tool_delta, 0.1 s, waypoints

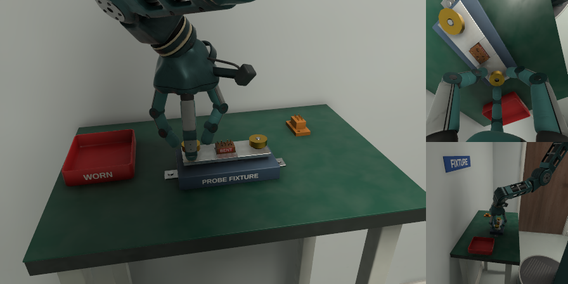R -45 266 486, 0 100 0, -82 0 -57, 41, tips 0 -29 152, 24 14 153, -26 15 152. Base. Camera 326, -2 48 88, 100 4 0

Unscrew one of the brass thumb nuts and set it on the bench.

R500500500500500544481t500511501i490494500m509495501 B500500500
